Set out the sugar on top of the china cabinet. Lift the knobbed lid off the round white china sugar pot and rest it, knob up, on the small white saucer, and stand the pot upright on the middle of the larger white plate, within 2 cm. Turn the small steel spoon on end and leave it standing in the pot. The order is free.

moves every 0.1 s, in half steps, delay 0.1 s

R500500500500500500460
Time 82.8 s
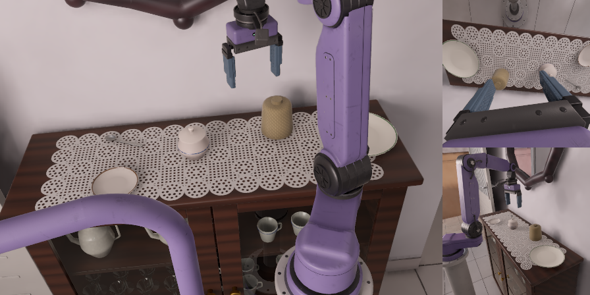C540 R509632465500600500406500465094e539564405

R482510505500500500460
R455524509500500500460
R433536514500500500460
R420546519500500500486
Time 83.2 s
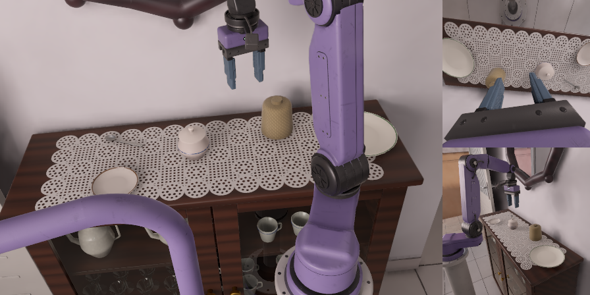C540 R501637467500600500406500465054e534565410

R416552521
R418554520
R426552518
R434552516
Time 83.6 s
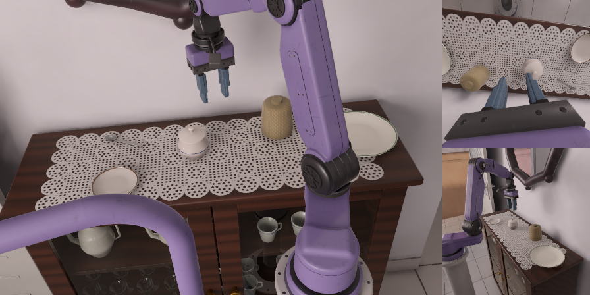C540 R483649471501600500406500465040e521569420

R444550513
R454546510
R465540507
R476536506
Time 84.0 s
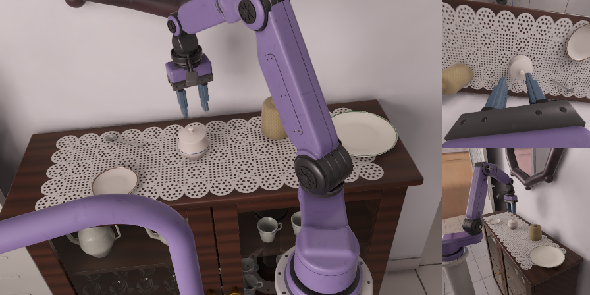C540 R472659473501600500406500465040e511574426

R484528504
R492518502
R496510502
hold
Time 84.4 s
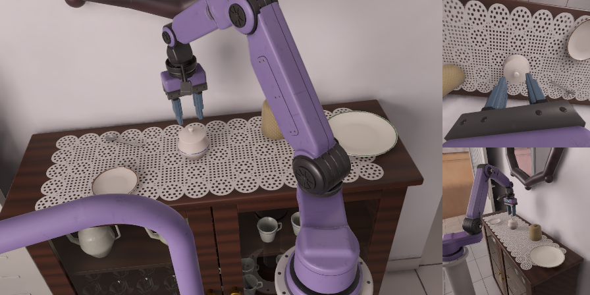C540 R470664474500600500406500465040e509576428

hold
R502504499
R502524499
R500542500
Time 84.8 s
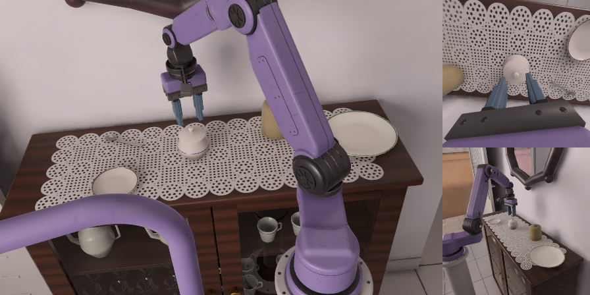C540 R470666474500600500406500465040e508576429

R498540501
R500528500
R500516500
hold
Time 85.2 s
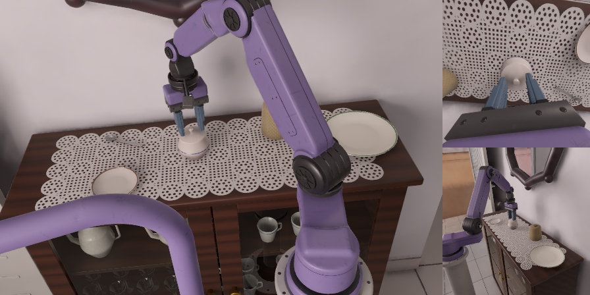C540 R470673474500600500406500465040e506579431

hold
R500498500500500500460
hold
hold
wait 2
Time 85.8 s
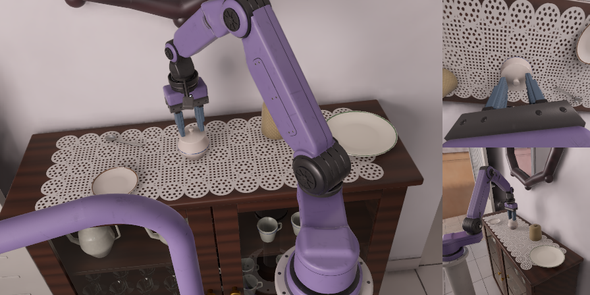C540 R470673474500600500406500465014e506579431

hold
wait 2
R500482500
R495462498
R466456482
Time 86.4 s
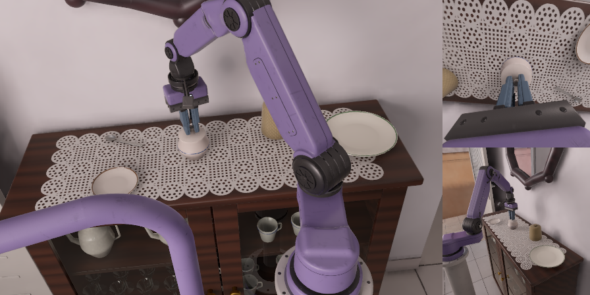C540 R470670474500600500406500465012e507577430

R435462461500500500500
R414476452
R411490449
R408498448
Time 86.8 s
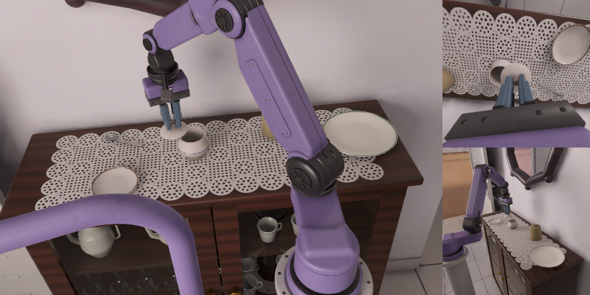C540 R455663466500600500406500465015e498577424

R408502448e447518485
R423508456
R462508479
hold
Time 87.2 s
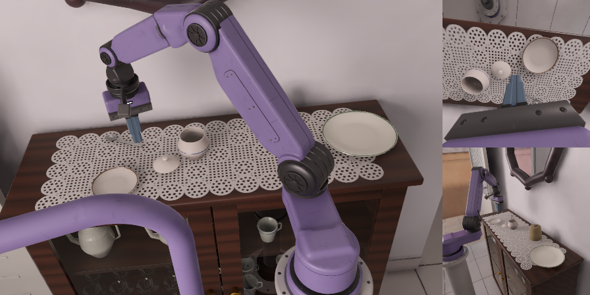C540 R437664455501600500406501465000e489580422

hold
R504502503500500500531
R520518512
R539534523
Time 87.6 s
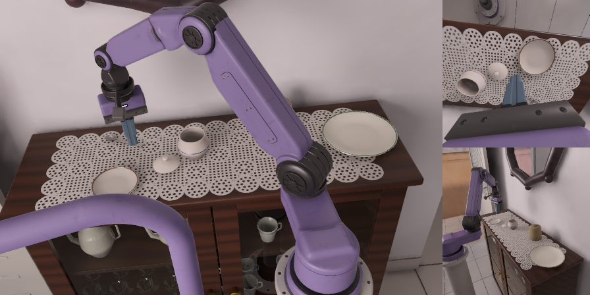C540 R438665456500600500406500465004e490580423

R546542528
R546544528
R540540525
R532534519
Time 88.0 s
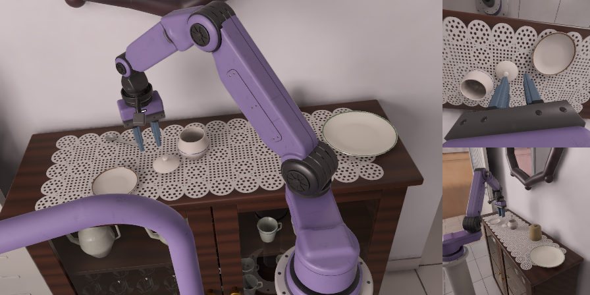C540 R448674462501600500406500465031e493582427

R522526511
R513518507
R505510504
hold
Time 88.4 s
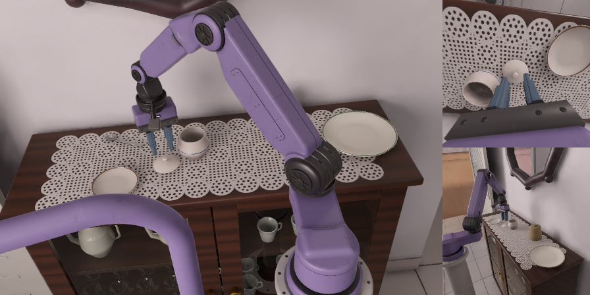C540 R452679464500600500406500465031e494583429

hold
hold
R500522500
R500544500
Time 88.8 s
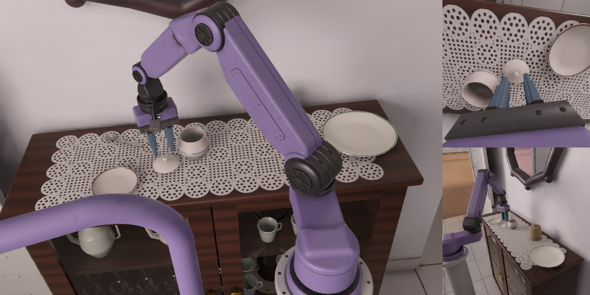C540 R452681465500600500406500465031e493584430

R502544499
R500530500
R500514500
R500504500
